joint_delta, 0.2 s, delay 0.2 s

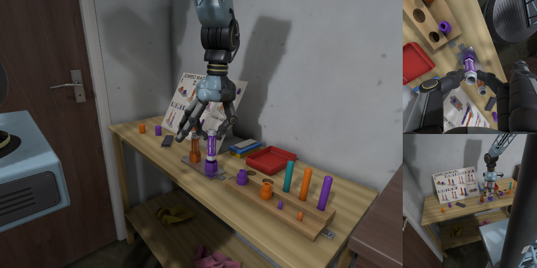R joints 32 29 36 122 -25 39 -126, 587 -12 937, -4 2 -100, -83 55 5, 18, tips 0 -21 174, 30 103 174, 0 21 177, -30 95 176. Torso joints 497. Camera 134 -455 1179, 63 69 -36, 74 -67 1

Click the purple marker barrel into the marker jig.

R489514487503485483512485t500533482i500505497m500448466r500500500
